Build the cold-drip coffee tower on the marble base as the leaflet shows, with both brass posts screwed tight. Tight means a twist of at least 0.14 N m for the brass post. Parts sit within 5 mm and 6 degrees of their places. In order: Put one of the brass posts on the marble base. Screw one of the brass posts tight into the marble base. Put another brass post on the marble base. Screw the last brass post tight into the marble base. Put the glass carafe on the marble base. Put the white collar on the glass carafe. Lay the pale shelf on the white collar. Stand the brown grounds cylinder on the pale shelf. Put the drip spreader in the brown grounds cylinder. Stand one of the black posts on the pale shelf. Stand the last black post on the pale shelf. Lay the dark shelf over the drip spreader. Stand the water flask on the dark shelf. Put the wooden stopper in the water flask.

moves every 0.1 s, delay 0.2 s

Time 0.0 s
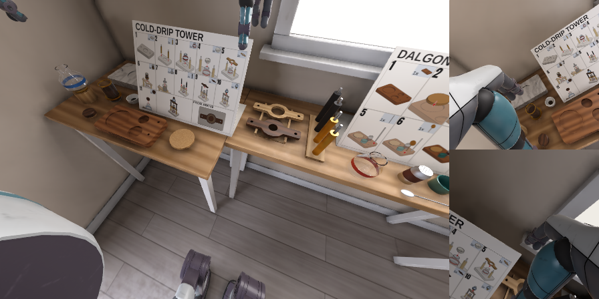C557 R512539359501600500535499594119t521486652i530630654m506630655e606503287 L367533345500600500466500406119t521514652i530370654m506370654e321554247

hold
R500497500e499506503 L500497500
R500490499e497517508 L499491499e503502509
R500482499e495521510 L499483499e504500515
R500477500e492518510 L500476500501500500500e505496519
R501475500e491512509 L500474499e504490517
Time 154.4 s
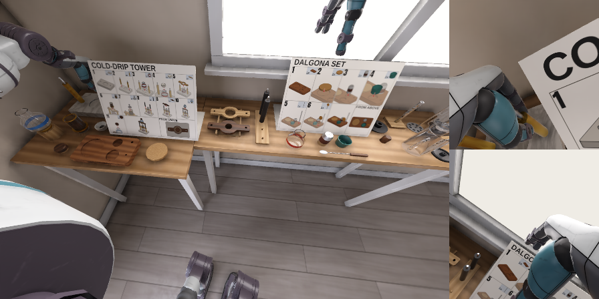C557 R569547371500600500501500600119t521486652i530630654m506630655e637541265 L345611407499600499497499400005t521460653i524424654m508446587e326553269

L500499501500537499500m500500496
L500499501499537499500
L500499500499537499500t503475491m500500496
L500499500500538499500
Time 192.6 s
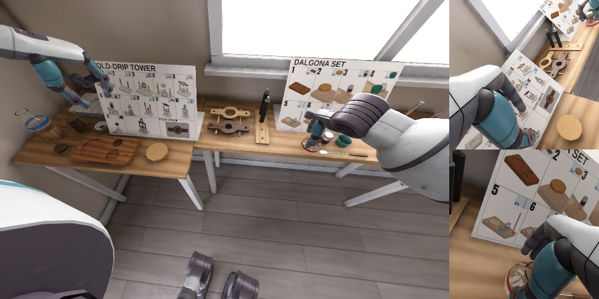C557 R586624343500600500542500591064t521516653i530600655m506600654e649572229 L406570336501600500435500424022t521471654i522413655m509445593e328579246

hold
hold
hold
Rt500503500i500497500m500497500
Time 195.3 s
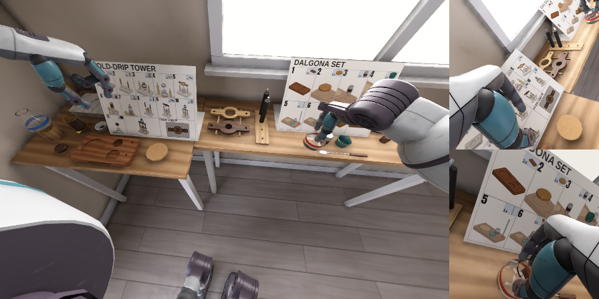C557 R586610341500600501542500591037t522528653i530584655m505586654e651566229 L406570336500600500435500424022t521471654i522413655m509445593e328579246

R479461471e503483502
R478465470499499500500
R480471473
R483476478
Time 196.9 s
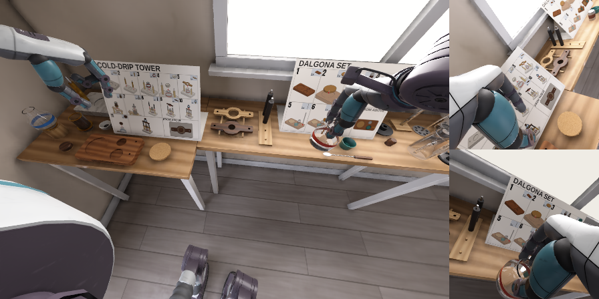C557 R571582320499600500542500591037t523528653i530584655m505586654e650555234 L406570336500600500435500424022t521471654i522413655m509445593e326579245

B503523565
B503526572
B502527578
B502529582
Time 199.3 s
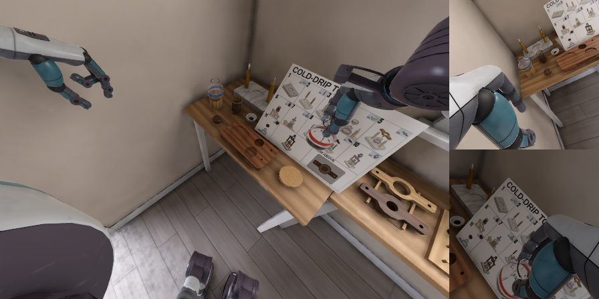C557 R567583324499600500542500591037t522528653i530584655m505586654e648557241 L406570336500600500435500424022t521471654i522413655m509445593e327579247

R459507537e468506555
R458507538500501500500e467503553
R459508538
R461508540501501500500
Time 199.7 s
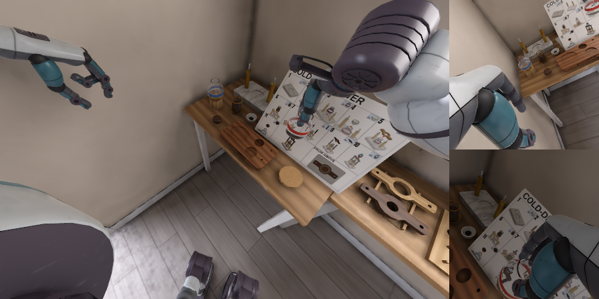C557 R549586340499600499543501590037t522528653i530584655m505586654e636560263 L406570336500600500435500424022t521471654i522413655m509445593e328579247

R463508542501502500500
R468509546e465502537
R474509549501501500500e467499532
R481509552501501500500e470499527
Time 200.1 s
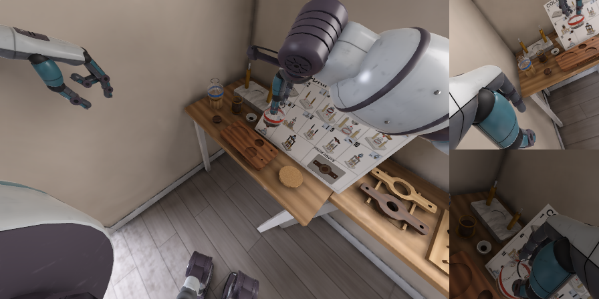C557 R536589355500600499545501589037t522528653i530584655m505586654e621562280 L406570336500600500435500424022t521471654i522413655m509445593e327579247

R487508553e471500524
R494509555502501500500e475499520
R500509556502502500500e478497517
R507509556
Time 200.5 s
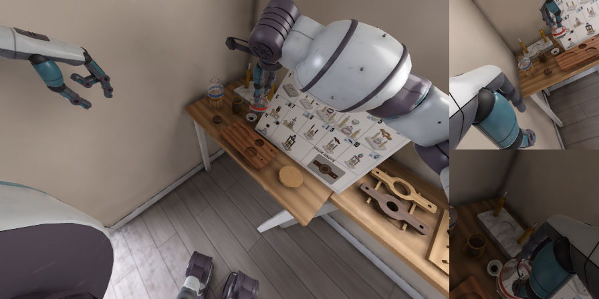C557 R528593376500600498546501589037t522528653i530584655m505586654e608562291 L406570336500600500435500424022t521471654i522413655m509445593e328579247

R511508555
R513508555502501501500e480498513
R513508555e477495515
R513511553502501500500e475496515
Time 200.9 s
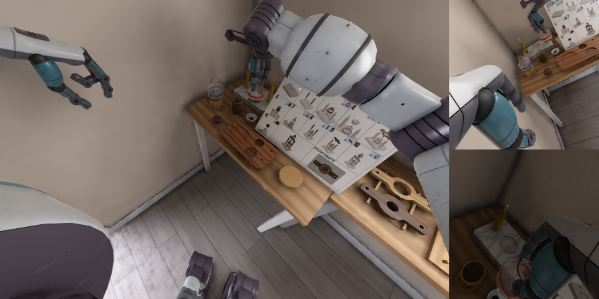C557 R531597399500600499548501588037t522528653i530584655m505586654e599560298 L406570336500600500435500424022t521471654i522413655m509445593e328579247

R513515549502501500500e473500515
R511521541502501500500e476504511
R509523532502501500500e480506508
R506524520e487508504
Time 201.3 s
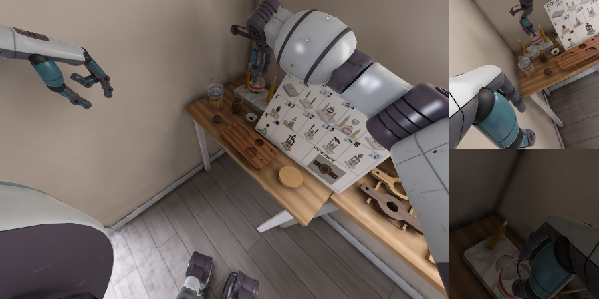C557 R536603422500600499549501587037t522528653i530584655m505586654e587559304 L406570336500600500435500424022t521471654i522413655m509445593e328579246

R504521510
R503516504
R502510501501501500500
hold
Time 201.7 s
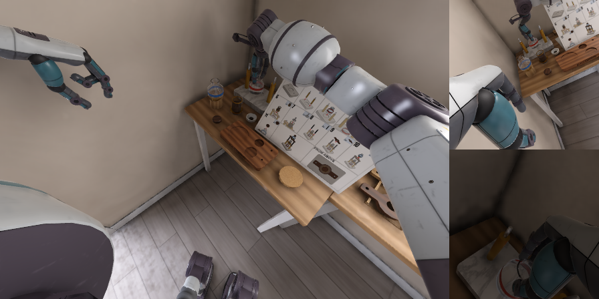C557 R537611428500600499550501587037t522528653i530584655m505586654e583563305 L406570336500600500435500424022t521471654i522413655m509445593e328579246

hold
hold
hold
hold
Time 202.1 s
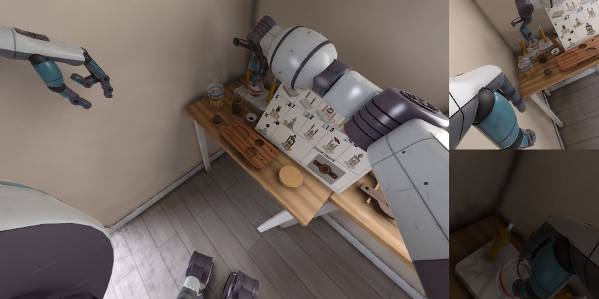C557 R537613428500600500550500586037t522528653i530584655m505586654e583563305 L406570336500600500435500424022t521471654i522413655m509445593e328579246

R501500500
R501500499
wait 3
R501500501
R502502501
R503503502
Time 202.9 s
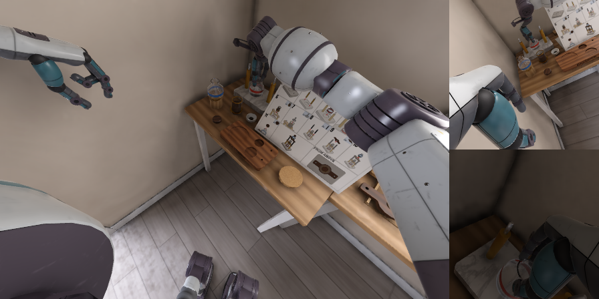C557 R538613428500600500550500586037t522528653i530584655m505586654e583564305 L406570336500600500435500424022t521471654i522413655m509445593e328579246

R504503502
R504502502
R504503501501500500500
R503504501
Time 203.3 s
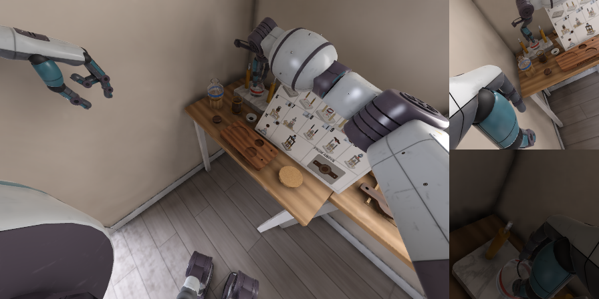C557 R539614429500600500550500586037t522528653i530584655m505586654e583564305 L406570336500600500435500424022t521471654i522413655m509445593e328579246

R502505501
R501504501
R500505500
R500505500
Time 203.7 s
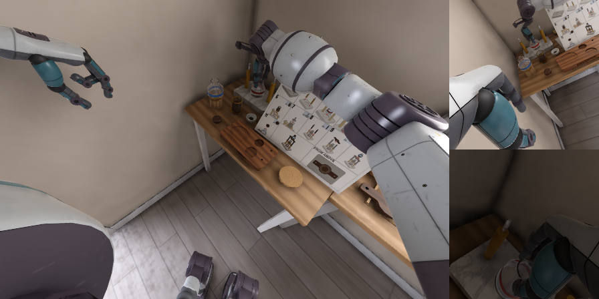C557 R540616429500600501550500586037t522528653i530584655m505586654e583565304 L406570336500600500435500424022t521471654i522413655m509445593e328579246

R500505499
R500503500
R500503500
R500500500
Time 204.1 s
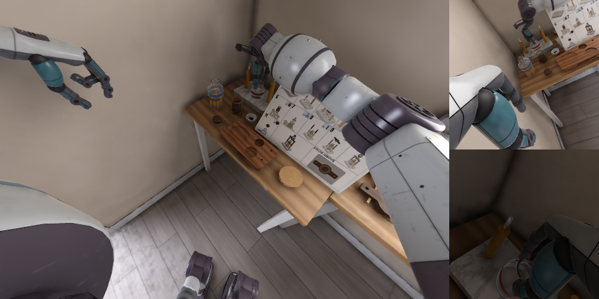C557 R540618429500600501550499586037t522528653i530584655m505586654e583566304 L406570336500600500435500424022t521471654i522413655m509445593e328579247

hold
R501500500
hold
hold
hold
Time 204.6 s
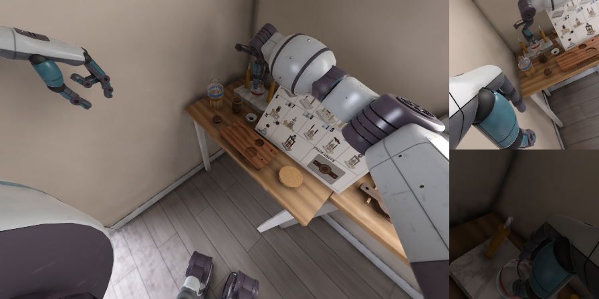C557 R540618429500600501550499586037t522528653i530584655m505586654e583566304 L406570336500600500435500424022t521471654i522413655m509445593e328579246

Rt501512498i499492498m501496499
Rt500502500i500499500m500499500
Rt500499500i500501500m500501500
hold
Rt500500499i500501500m500501500
Rt500499500i500501500m500501500
Rt500496500i500504500m500505500
Rt500493500i500511500m500508500
Rt500491500i500514500m500510500
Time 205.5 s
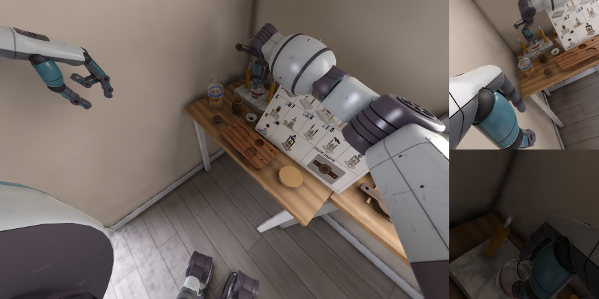C557 R540618429500600501550499586042t522525653i530586655m505588654e583566304 L406570336500600500435500424022t521471654i522413655m509445593e328579246

Rt500490500i500513500m500511500
hold
Rt500497500
hold
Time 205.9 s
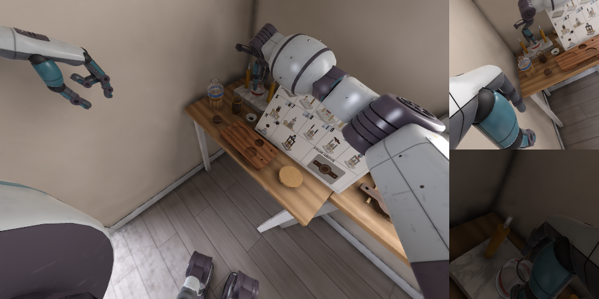C557 R540618429500600501550499586066t522515653i530601655m505600654e583566304 L406570336500600500435500424022t521471654i522413655m509445593e328579246

hold
R500497500
R500490500
R500481499500499500500
R500473497500498500500
